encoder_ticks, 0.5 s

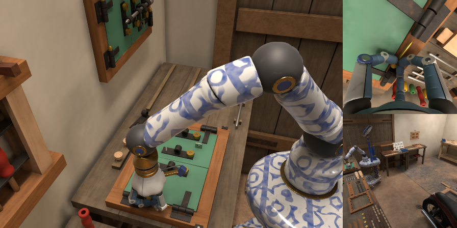R joints -42 36 -20 99 16 51 -76, 477 212 836, -5 0 -100, 0 100 0, 5, tips 0 -14 132, 4 3 131, -10 6 131. Torso joints 464. Base. Camera 273 645 1557, 24 -73 -64, -95 -30 -1
1573,2453,1815,3177,2236,2625,1180,5,0,-14,132,4,3,131,-10,6,131,464,0,0,2048

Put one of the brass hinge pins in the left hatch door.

1576,2445,1828,3191,2228,2621,1149,0,0,-12,131,3,2,130,-8,5,130,464,0,0,2048
